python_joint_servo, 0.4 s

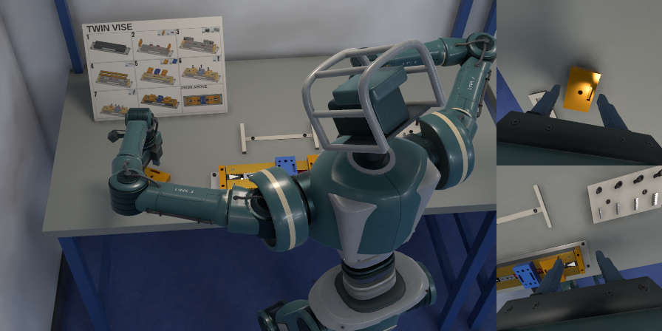R joints 107 52 -94 130 -76 90 99, 329 -170 171, -1 0 -100, -35 -94 0, 61. L joints 94 60 -106 85 -87 77 -112, 500 385 46, 1 0 -100, 69 -72 1, 70. Torso joints 399. Base. Camera -687 597 1409, 60 -26 -75, -41 -91 -1
right.servo_j([1.859, 0.901, -1.638, 2.273, -1.326, 1.578, 1.721])
right.gripper.move(0.061)
left.servo_j([1.633, 1.043, -1.851, 1.476, -1.522, 1.340, -1.955])
left.gripper.move(0.070)
torso.move(0.399)
base.move(0.000, 0.000, 0.000)

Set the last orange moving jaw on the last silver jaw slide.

right.servo_j([1.859, 0.898, -1.639, 2.272, -1.327, 1.579, 1.725])
left.servo_j([1.606, 1.031, -1.853, 1.465, -1.521, 1.315, -1.962])
